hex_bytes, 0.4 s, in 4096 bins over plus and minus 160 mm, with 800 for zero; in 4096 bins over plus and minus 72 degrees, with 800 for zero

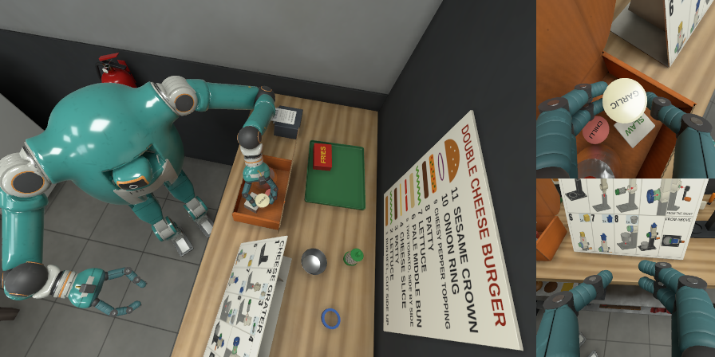R -328 758 47, 83 54 -10, -12 0 -99, 31, tips 0 -25 146, 12 24 147, -12 24 147. L 0 839 351, 18 81 -56, -96 1 -29, 41, tips 0 29 145, 12 -29 147, -12 -28 146. Base. Camera 959, 2 89 46, 100 -3 0

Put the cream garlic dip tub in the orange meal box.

800800800800800800BEA80080080080080080080080080085B83E8478007FE804CBB800800800800800800800800800800800800
